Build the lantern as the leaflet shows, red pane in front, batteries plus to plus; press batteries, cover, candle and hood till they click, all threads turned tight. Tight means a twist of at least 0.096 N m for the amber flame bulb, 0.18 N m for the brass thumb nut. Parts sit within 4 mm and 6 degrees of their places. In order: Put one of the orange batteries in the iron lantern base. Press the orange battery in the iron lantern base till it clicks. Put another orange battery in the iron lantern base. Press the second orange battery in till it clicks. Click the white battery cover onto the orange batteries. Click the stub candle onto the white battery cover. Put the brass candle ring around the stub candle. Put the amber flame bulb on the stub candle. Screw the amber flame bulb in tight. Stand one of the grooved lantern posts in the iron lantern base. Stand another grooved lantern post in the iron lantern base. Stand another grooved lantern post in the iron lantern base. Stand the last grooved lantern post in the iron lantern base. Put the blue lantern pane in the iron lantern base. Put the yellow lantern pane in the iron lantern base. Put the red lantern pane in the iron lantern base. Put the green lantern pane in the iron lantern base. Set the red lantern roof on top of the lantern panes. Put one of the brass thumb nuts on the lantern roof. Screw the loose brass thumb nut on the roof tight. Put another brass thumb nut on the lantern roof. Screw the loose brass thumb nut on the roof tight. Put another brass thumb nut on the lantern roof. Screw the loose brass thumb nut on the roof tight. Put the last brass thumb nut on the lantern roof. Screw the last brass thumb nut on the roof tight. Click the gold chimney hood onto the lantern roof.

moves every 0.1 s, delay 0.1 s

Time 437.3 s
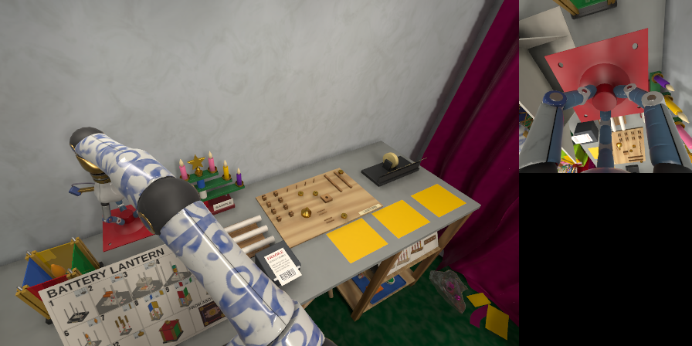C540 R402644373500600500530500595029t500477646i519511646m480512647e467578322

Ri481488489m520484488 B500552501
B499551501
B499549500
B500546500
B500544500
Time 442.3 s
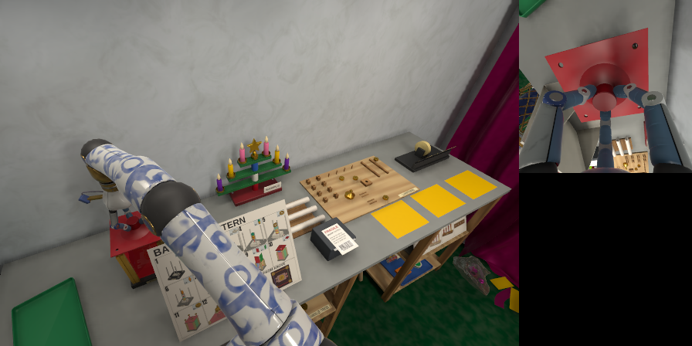C540 R403653375501600499531501595029t500476646i519511646m480511646e464582323

R500499500
R500502499
hold
hold
R501500500
hold
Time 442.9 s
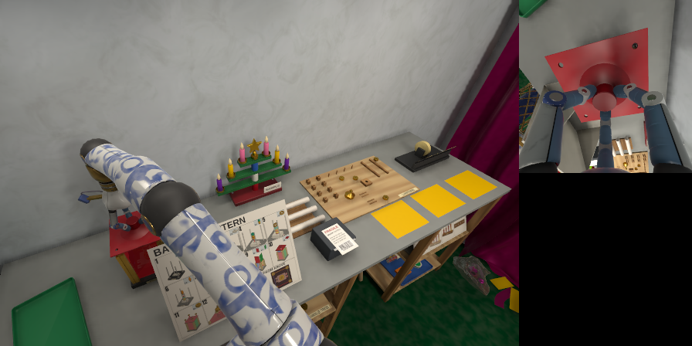C540 R402653375501600498531501595029t500476646i519511646m480511646e464582323

hold
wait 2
R500501500
R500502500500501500500
R500503500
R500503500
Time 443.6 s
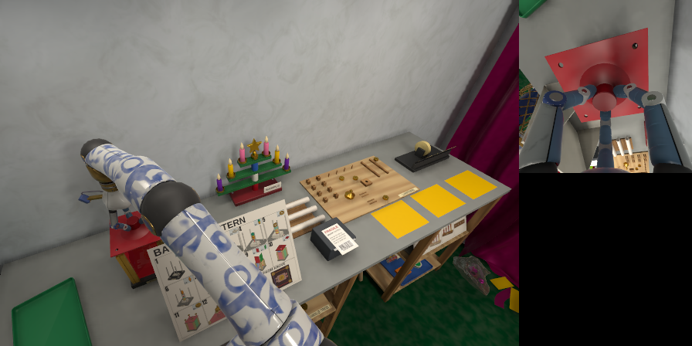C540 R403653375501600498532501595029t500476646i519511646m480511646e464582323

R501504500
R501504500
R500500500
hold
hold
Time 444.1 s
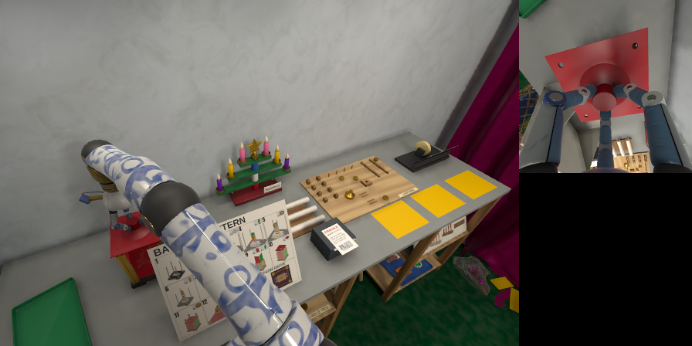C540 R402654375501600498532501595029t500476646i519511646m480511646e463583323

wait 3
R501499500t499518492m520485488
R501498500
R501497500
R500497499
R500499499
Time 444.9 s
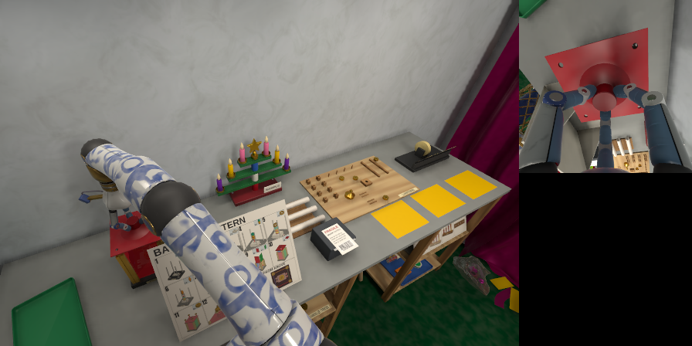C540 R403653375501600498532501595029t500476646i519511646m480511646e464582323

R501502500
R501502500
hold
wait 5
R500501500
R500502500
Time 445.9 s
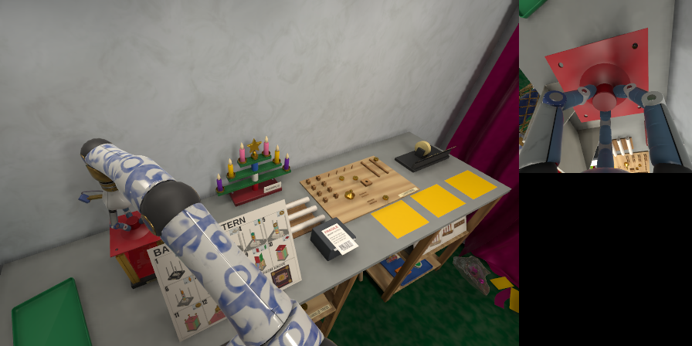C540 R403653375501600498532501595029t500476646i519511646m480511646e464582323

R500503500
R500503500
R500504500
R500504500
R500500500
